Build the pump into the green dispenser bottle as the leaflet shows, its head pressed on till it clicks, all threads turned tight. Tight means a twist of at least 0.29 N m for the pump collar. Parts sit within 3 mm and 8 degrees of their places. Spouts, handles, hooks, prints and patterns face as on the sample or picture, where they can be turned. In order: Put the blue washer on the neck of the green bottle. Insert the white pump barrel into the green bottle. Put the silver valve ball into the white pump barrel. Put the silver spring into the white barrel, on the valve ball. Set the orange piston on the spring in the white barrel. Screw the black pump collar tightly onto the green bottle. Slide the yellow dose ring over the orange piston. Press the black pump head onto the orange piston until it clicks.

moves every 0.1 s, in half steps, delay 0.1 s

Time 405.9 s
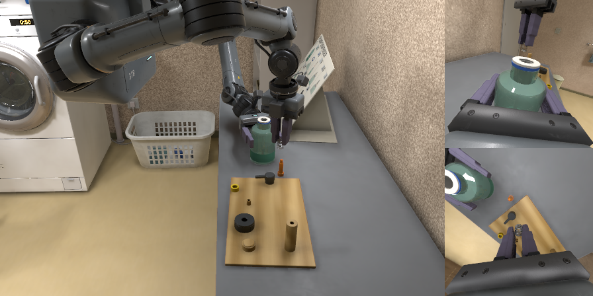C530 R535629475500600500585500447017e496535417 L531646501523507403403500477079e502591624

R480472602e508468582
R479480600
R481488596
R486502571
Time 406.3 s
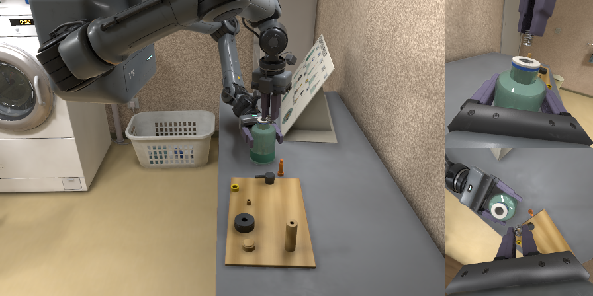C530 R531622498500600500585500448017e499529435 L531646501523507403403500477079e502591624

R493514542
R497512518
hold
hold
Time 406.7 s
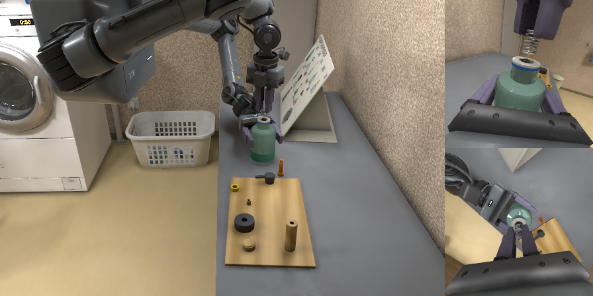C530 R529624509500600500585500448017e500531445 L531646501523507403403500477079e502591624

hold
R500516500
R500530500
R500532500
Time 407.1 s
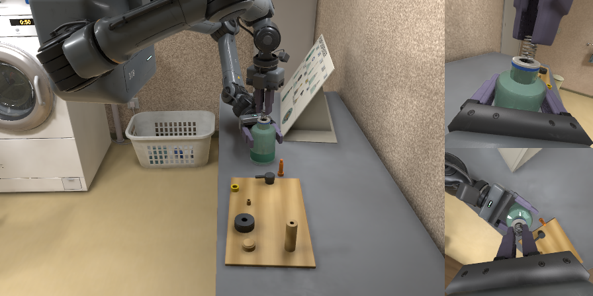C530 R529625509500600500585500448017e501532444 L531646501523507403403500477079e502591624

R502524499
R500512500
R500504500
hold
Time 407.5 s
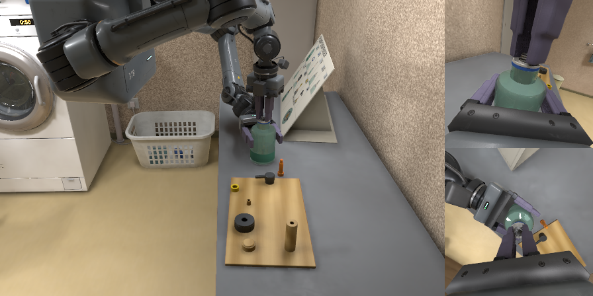C530 R529630509500600500585500448017e502535445 L531646501523507403403500477079e502591624

hold
R500500500500500500511
hold
hold
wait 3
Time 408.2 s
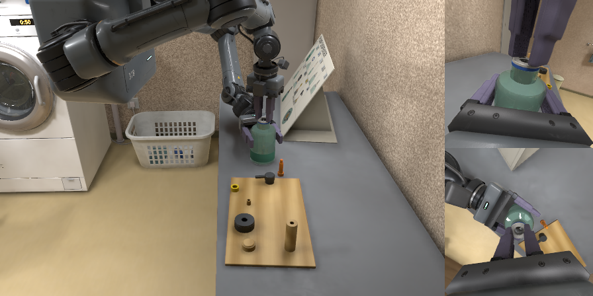C530 R529631509500600500585500448028e502535445 L531646501523507403403500477079e502591624

hold
hold
R502484496
R507470486500498500500
R519478461500488500500
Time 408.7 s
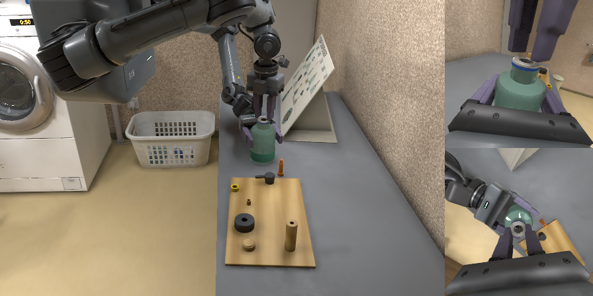C530 R529628508500600500585500448028e502534444 L531646501523507403403500477079e502591624

R532498435500478500500
R537526425500472500500
R537550428500466500500
R528572443500468500500
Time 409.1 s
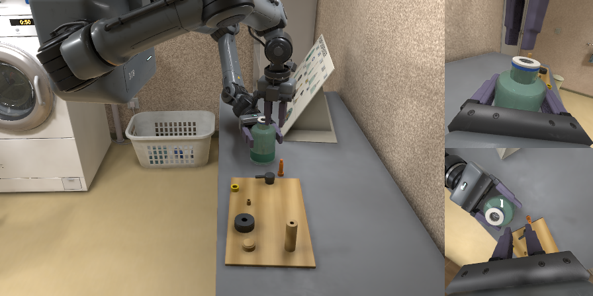C530 R536630494500600500593500464028e500533436 L531646501523507403403500477079e502591624

R518582459500474500500
R511570478500484500500
R505548491
R502526499
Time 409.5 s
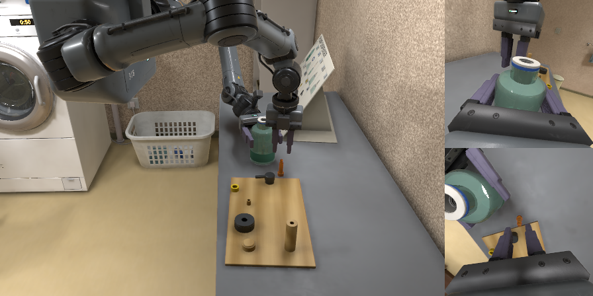C530 R540646487499600500598501480028e502540433 L531646501523507403403500477079e502591624

R500508500
hold
hold
R500514500
R500528500e504510507
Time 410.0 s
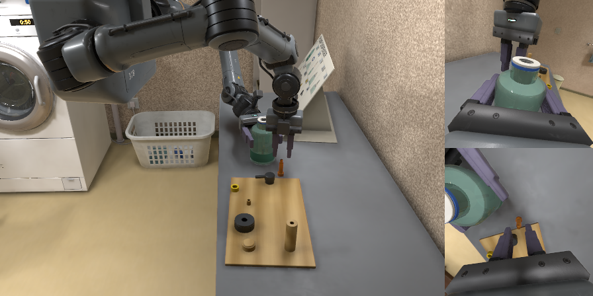C530 R540648487500600500598500480028e503542433 L531646501523507403403500477079e502591624

R498538501
R500538500
R500532500
R500522500
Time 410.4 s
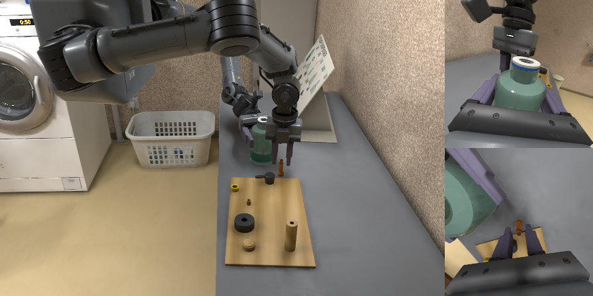C530 R540655487500600500598500480028e504546435 L531646501523507403403500477079e502591624

R499514498
hold
hold
hold
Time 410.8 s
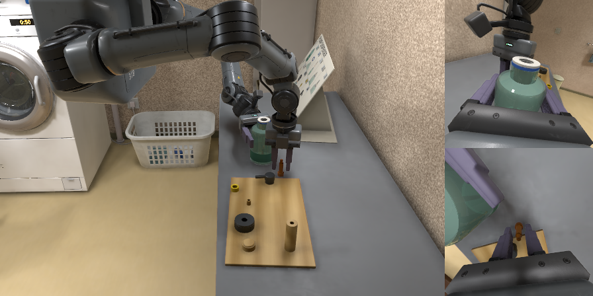C530 R540659486500600500598500480028e505549435 L531646501523507403403500477079e502591624

R501498502499500498478
hold
hold
hold
hold
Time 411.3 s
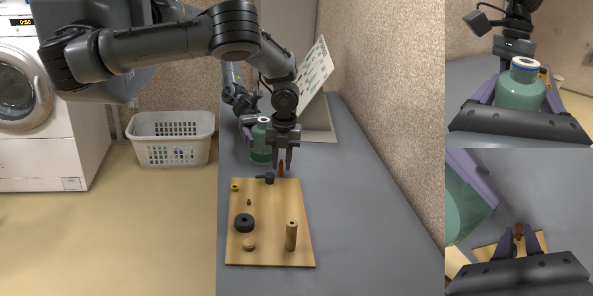C530 R540659487500600500598500480019e505548435 L531646501523507403403500477079e502591624

hold
R500492500
R500476500
R498454501
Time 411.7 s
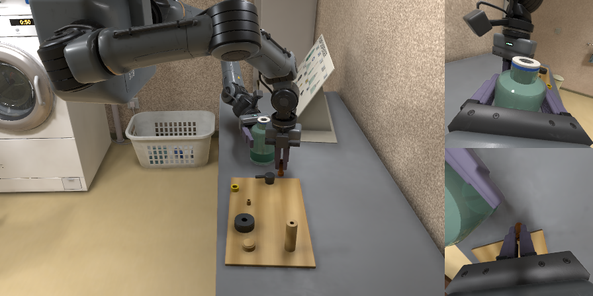C530 R540658487500600500598500480011e505548435 L531646501523507403403500477079e502591624

R497430503
R495414509
R493410516
R488410526
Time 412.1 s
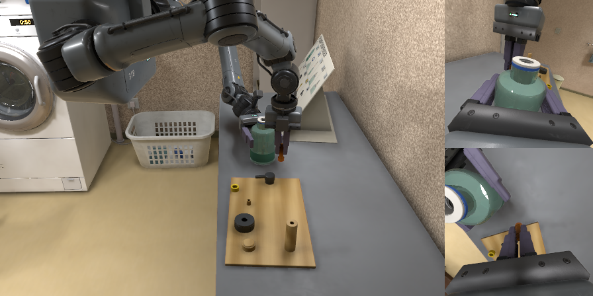C530 R540644488501600500598499480011e502539433 L531646501523507403403500477079e502591624

R482414535
R477420545
R473430556
R470452561
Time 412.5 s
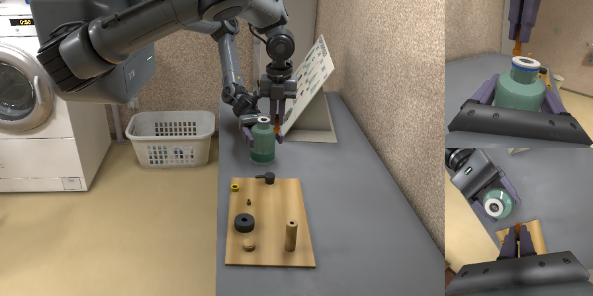C530 R536624495501600500598499480011e498528436 L531646501523507403403500477079e502591624

R470480561
R476506546
R488524526
R496524511
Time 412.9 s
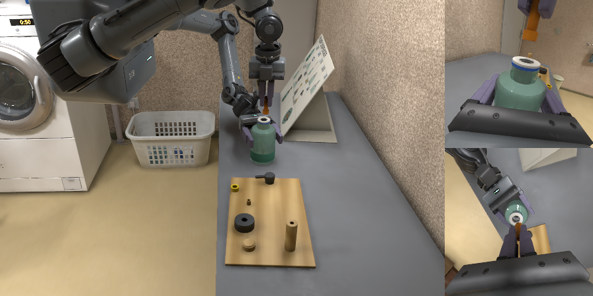C530 R530619508500600499598500480011e498526444 L531646501523507403403500477079e502591624

R500512503
hold
hold
R500514500
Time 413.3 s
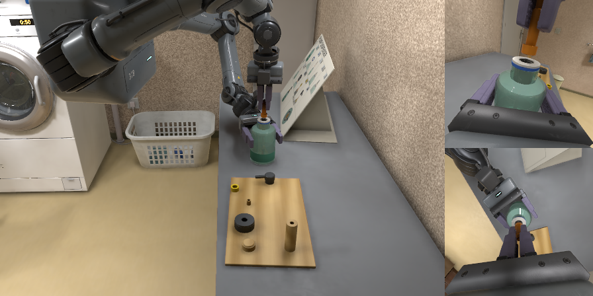C530 R529622509500600499598500479011e499528445 L531646501523507403403500477079e502591624

R500526500
R500528500
R500522500502500499500
R500520500
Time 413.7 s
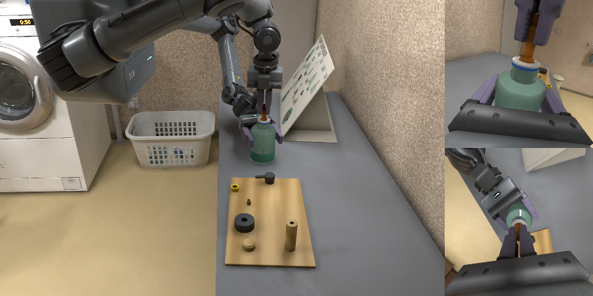C530 R529626509500600500598500480011e500530446 L531646501523507403403499477079e502591624

R500520500
hold
hold
R499510498500500500540
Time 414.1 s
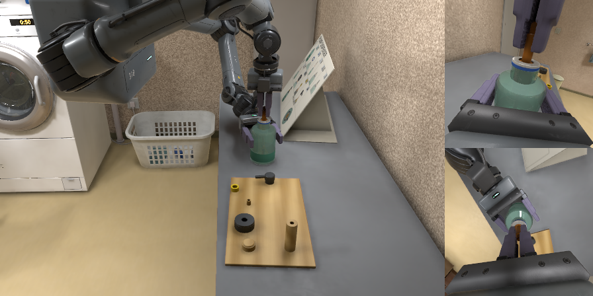C530 R529627509500600500598500479011e500531446 L531646501523507403403499477079e502591624

R497502500500500500540e497494500
R497500500500500500540
R500500500502500499540
R503498500502500499536
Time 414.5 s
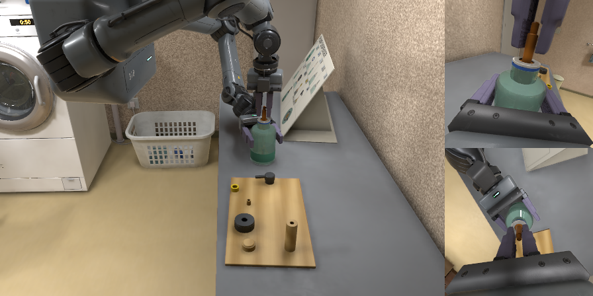C530 R529627509500600500598500480025e500530446 L531646501523507403403500477079e502591624

R500498500
hold
R500500500
hold
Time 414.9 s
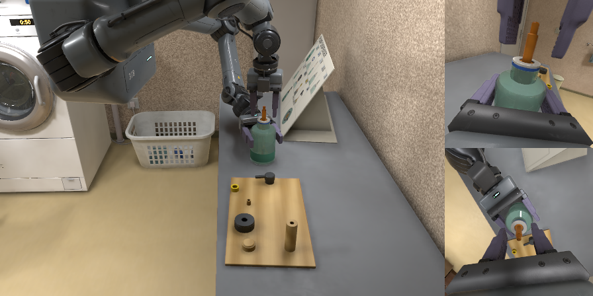C530 R529627509500600500598500480051e500530445 L531646501523507403403500477079e502591624

hold
hold
R500482500
R499464498
R498460491
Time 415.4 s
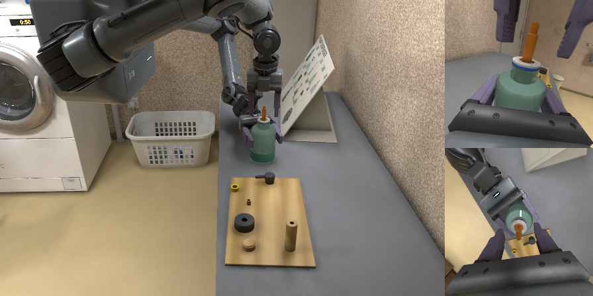C530 R529626509500600500598500480061e500529445 L531646501523507403403500477079e502591624

R496468480
R490488456500508500500
R482510432500518500500
R480524416498526501500
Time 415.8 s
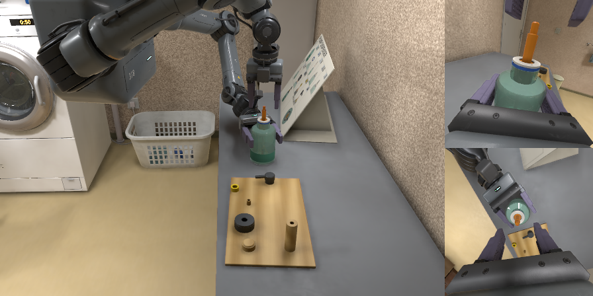C530 R528619504501600500597499477061e497525440 L531646501523507403403500477079e502591624

R479530411498530501500
R480532413500534500500
R480534416500534500500
R479534418500534500500e480518428
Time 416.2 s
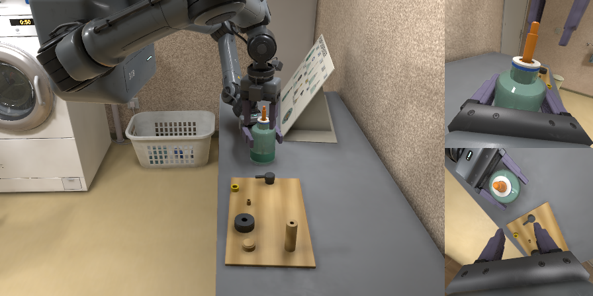C530 R523625485501600500590499456061e495529421 L531646501523507403403500477079e502591624

R481534420500534500500e475516432
R482536422501534502500
R482536422500534503500
R481538417498534501500
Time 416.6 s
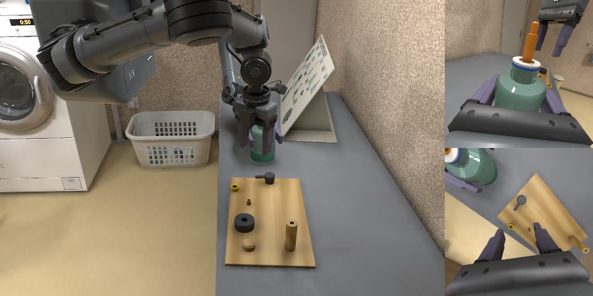C530 R519633467500600501575500434061e490534405 L531646501523507403403500477079e502591624

R480540416500534500500
R480542416500530500500
R481544417499526498500e456524443
R479548418500518500500e455524449
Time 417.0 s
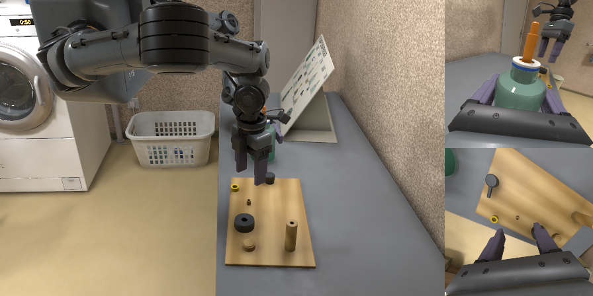C530 R515641450500600501558501418061e481541390 L531646501523507403403500477079e502591624

R482546424500510500500
R488540445
R493530467e482524481
R496516485e491520489
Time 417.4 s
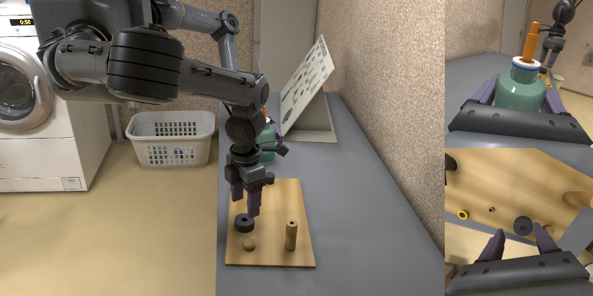C530 R511652432500600501547500412061e472547380 L530646501523507403403500477079e502591624

hold
hold
hold
R502512499
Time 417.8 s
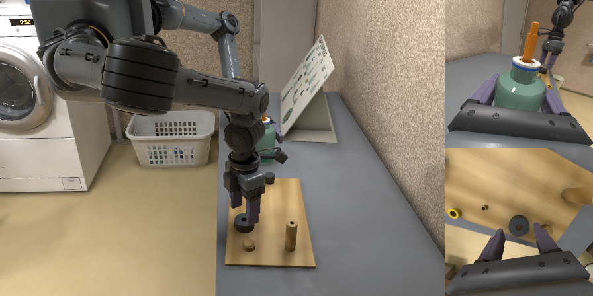C530 R510654430500600500548500412061e471549379 L530646501523507403403499477079e502591624

R502524499e504524499
R500528500e504534499
R500528500e503528497
R500526500e505522503
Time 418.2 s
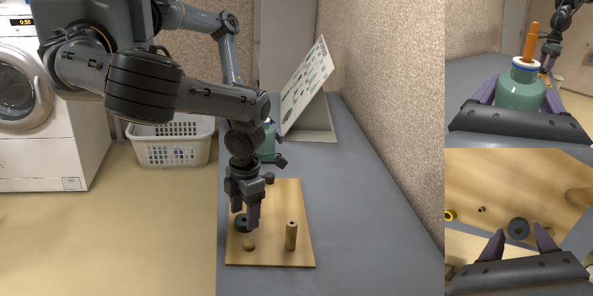C530 R510658430500600500548500412061e472553379 L531646501523507403403500477079e502591624

R500520500500500500500
R500510500
hold
hold
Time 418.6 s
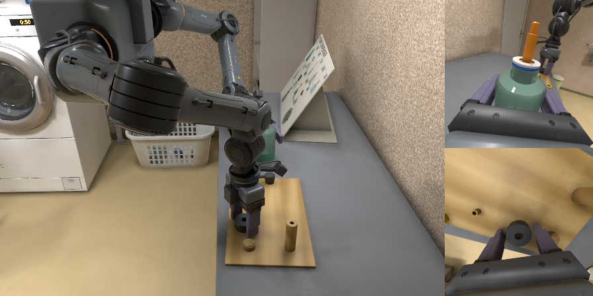C530 R510663430500600500548500412061e472557379 L531646501523507403403500477079e502591625

R500500500500500500476
hold
hold
hold
hold
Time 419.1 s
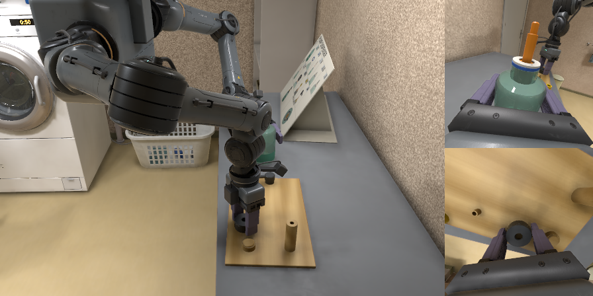C530 R510663430500600500548500412051e472557379 L531646501523507403403500477079e502591625

hold
R500496500
R501480504
R503462510500498500500
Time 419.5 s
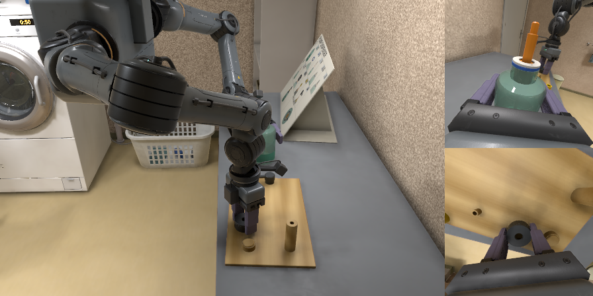C530 R510662430500600500548500412046e472556379 L531646501523507403403500477079e502591625

R508444532500486500500
R512434555498468501500
R516432570498446501500
R517438574500428500500e542452551
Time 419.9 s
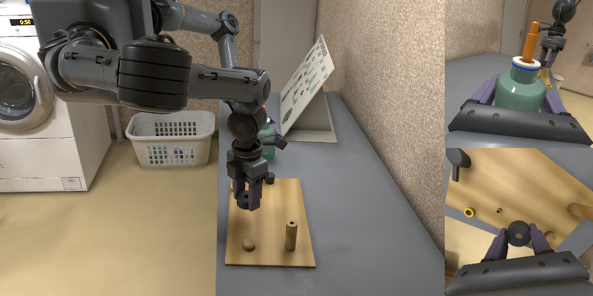C530 R513649439500600499562499422046e475550382 L531646501523507403403499477079e502591625

R517446571500418500500e539452553
R518454568501418502500e535460552
R515458568501418502500e530464553
R516460567500418500500
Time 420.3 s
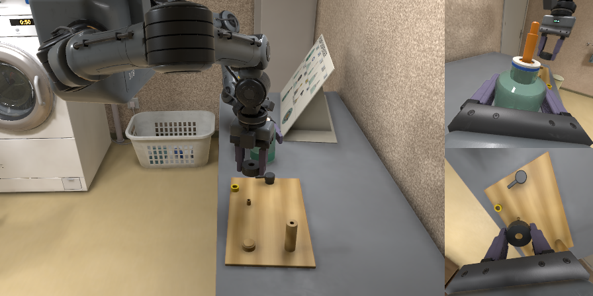C530 R516637455500600500596500473046e484540394 L531646501523507403403500477079e502591624

R517462564500418500500
R517462564500418500500
R515464565500418500500
R515466568501418502500e516464560
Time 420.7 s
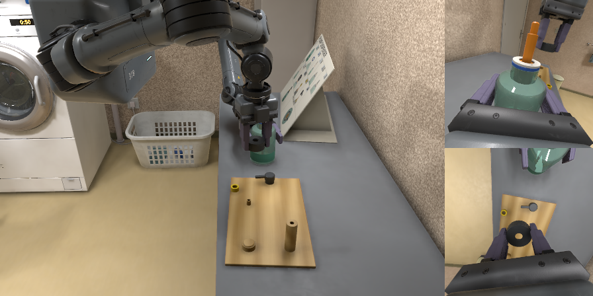C530 R520629470500600499593500536046e490533406 L531646501523507403403500477079e502591624

R517466571503418500500
R518464576502418499500
R519464583500418500500
R521466589500424500500
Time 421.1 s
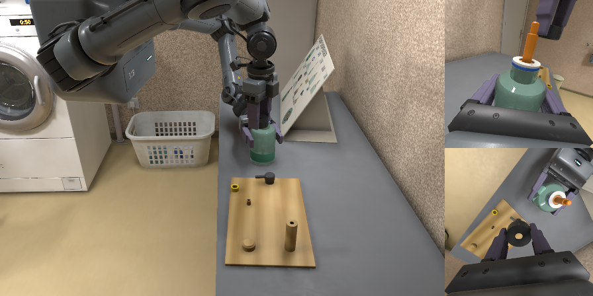C530 R523622484500600500560500580046e493525421 L531646501523507403403500477079e502591624

R521470592500446500500
R520480587500470500500
R515498565502488499500
R509512539
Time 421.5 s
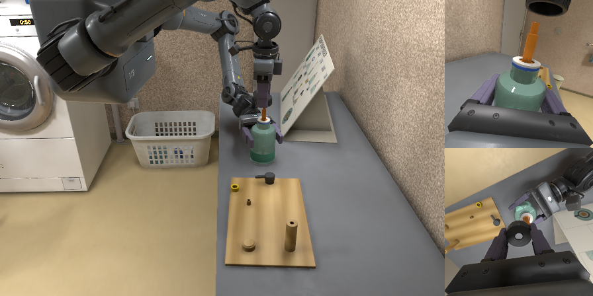C530 R528615506500600500521500598046e495521441 L531646501523507403403500477079e502591624

R506512516
R503504503500500500500
hold
hold
R500504500
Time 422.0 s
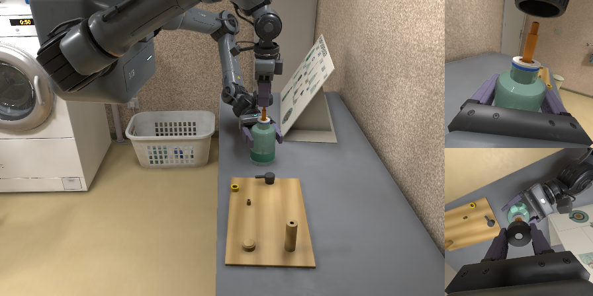C530 R529617509500600500520500598046e496523446 L531646501523507403403500477079e502591624

R500510500
R499520498
R499528498
R500536500
